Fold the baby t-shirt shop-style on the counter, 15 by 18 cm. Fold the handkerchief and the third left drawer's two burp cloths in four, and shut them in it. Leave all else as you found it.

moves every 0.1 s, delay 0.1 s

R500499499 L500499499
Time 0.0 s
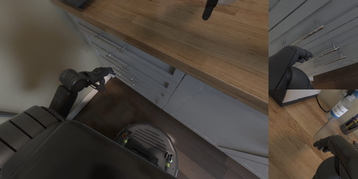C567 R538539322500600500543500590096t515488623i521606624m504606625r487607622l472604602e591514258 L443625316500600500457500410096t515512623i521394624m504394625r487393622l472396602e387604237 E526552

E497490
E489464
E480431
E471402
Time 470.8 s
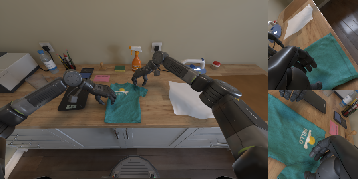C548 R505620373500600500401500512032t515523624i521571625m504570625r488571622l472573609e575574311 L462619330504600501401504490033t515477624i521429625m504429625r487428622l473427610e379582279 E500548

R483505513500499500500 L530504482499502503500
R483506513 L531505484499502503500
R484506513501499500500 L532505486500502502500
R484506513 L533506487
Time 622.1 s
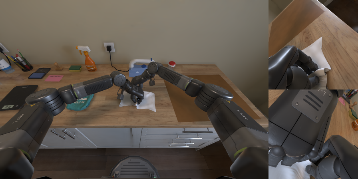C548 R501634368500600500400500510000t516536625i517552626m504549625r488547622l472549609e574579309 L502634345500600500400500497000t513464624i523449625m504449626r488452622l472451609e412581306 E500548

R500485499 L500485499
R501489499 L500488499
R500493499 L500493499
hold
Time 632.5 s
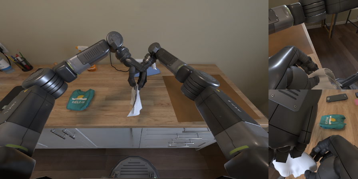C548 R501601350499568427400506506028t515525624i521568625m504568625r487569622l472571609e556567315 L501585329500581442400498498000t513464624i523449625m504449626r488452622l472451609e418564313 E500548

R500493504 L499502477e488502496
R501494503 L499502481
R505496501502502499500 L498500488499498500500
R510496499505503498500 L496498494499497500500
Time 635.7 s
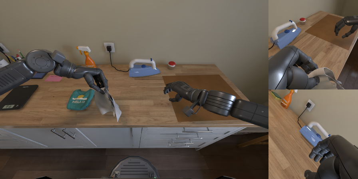C548 R543604332483592535460461583028t515525624i521568625m504568625r487569622l472571609e631564257 L463582324547581465443498418000t513464624i523449625m504449626r488453622l472451609e368559272 E500548

L497499501
hold
hold
hold
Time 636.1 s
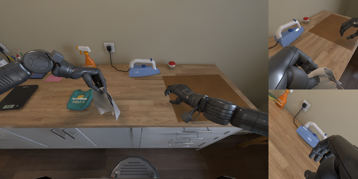C548 R543604331483591538462458583028t515525624i521568625m504568625r487569622l472571609e631565256 L463582324547581466444497417000t513464624i523449625m504449626r488453622l472451609e367558271 E500548

hold
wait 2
L500500500
R499500500
hold
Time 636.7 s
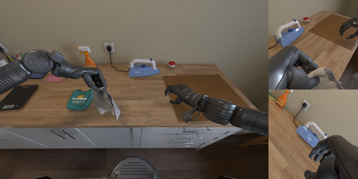C548 R543604331483591538462458583028t515525624i521568625m504568625r487569622l472571609e631565256 L463582325547581466444497417000t513464624i523449625m504449626r488453622l472451609e367558272 E500548

L500499500
hold
hold
hold
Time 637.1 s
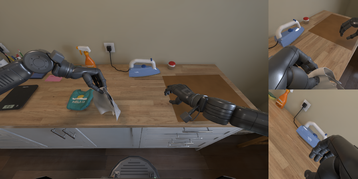C548 R543604331483591538462458583028t515525624i521568625m504568625r487569622l472571609e631565256 L463582325547581466444497417000t513464624i523449625m504449626r488453622l472451609e367558272 E500548

hold
E508500
E529498
E560495
E593491
E621488
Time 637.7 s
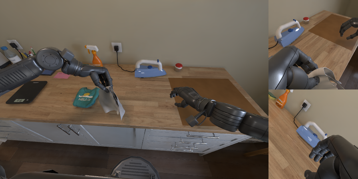C547 R558604322489591540475458587028t515525624i521568625m504568625r487569622l472571609e633565235 L477582329541581459432497426000t513464624i523449625m504449626r488453622l472451609e375559291 E509547

E638487
E642486
E633487
E611489
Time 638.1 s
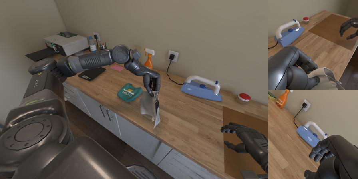C544 R598606273513591540527458587028t515525624i521568625m504568625r487569622l472571609e613566159 L534583322512581443403497476000t513464624i523449625m504449626r488453622l472451609e428560347 E542544

E579492
hold
hold
hold
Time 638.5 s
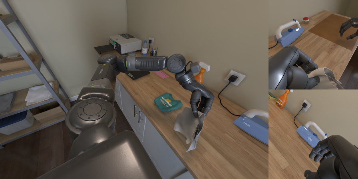C542 R607606237526591533554458573028t515525624i521568625m504568625r487569622l472571609e583567124 L563584305493581442400497509000t513464624i523449625m504449626r488453622l472451609e470560363 E561542

hold
hold
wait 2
B500501500
B500503500
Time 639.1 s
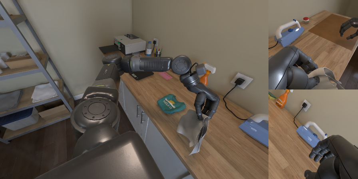C542 R607606236526591533555458572028t515525624i521568625m504568625r487569622l472571609e582567123 L564584304492581442401497510000t513464624i523449625m504449626r488453622l472451609e472560363 E562542

B499507501
B498512501
B497516502
B496520502
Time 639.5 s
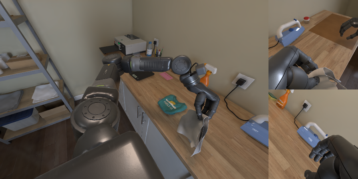C542 R606607236526591533555458572028t515525624i521568625m504568625r487569622l472571609e581567125 L563584304492581443401497510000t513464624i523449625m504449626r488453622l472451609e470560364 E562542

B496523503
B495528503
B494532503
R499499501 B494535504
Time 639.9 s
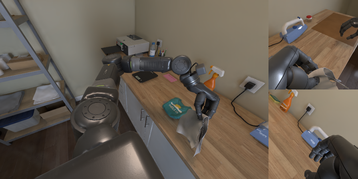C542 R606606236526591533555458572028t515525624i521568625m504568625r487569622l472571609e580567125 L563584304492581442401497510000t513464624i523449625m504449626r488453622l472451609e470560365 E562542

B493538504
B493542505
B492545505
B491548505
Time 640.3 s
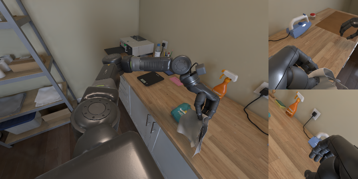C542 R607606236526591533555458572028t515525624i521568625m504568625r487569622l472571609e580567126 L563584304492581442401497510000t513464624i523449625m504449626r488453622l472451609e470560366 E562542

B491551505
B490555506
B490556506
B489559506
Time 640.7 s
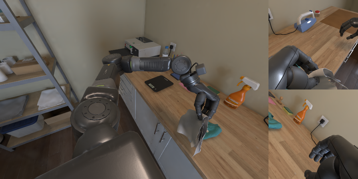C542 R607606236526591533555458572028t515525624i521568625m504568625r487569622l472571609e580567126 L563584304492581442401497510000t513464624i523449625m504449626r488453622l472451609e469560366 E562542

B489561507
B489562507
B489564507
B488566507
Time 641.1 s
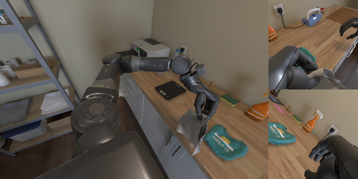C542 R607606236526591533555458572028t515525624i521568625m504568625r487569622l472571609e580567126 L564584304492581442401497510000t513464624i523449625m504449626r488453622l472451609e469560366 E562542

B488566507
B488567507
B488568508
B487568508
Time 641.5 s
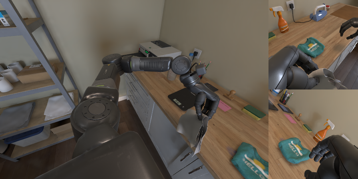C542 R607606236526591533555458572028t515525624i521568625m504568625r487569622l472571609e580567126 L564584304492581442401497510000t513464624i523449625m504449626r488453622l472451609e469560366 E562542

B487569508
B488570507
B488569507
B488568507
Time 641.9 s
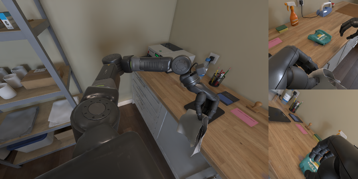C542 R607606236526591533555458572028t515525624i521568625m504568625r487569622l472571609e580567127 L564584304492581442401497510000t513464624i523449625m504449626r488453622l472451609e469560366 E562542

B488565507
B488566507
B488564507
B489562507
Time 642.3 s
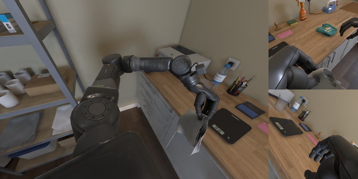C542 R607606236526591533555458572028t515525624i521568625m504568625r487569622l472571609e580567126 L564584304492581442401497510000t513464624i523449625m504449626r488453622l472451609e469560366 E562542

B489560507
B490558506
B490555506
B490553506
